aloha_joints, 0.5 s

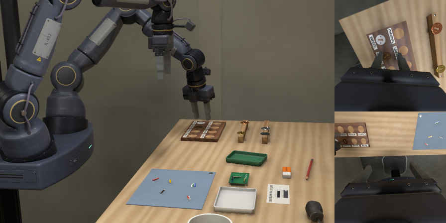R joints -46 38 -8 71 -11 84 41, 441 54 262, 0 0 -100, 0 -100 0, 110. L joints 15 37 10 92 -50 51 -93, 529 335 54, 11 21 -97, 89 -45 1, 41. Torso joints 519. Camera 712 -1409 497, -17 96 -23, 98 17 -3
[0.268, 0.647, 0.182, 1.601, -0.876, 0.898, -1.629, 0.37, -0.799, 0.670, -0.142, 1.243, -0.184, 1.459, 0.719, 1.00, 0.519]

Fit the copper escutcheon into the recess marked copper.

[0.196, 0.945, 0.181, 0.940, -0.727, 1.250, -1.639, 0.37, -0.799, 0.670, -0.142, 1.243, -0.184, 1.459, 0.719, 1.00, 0.519]
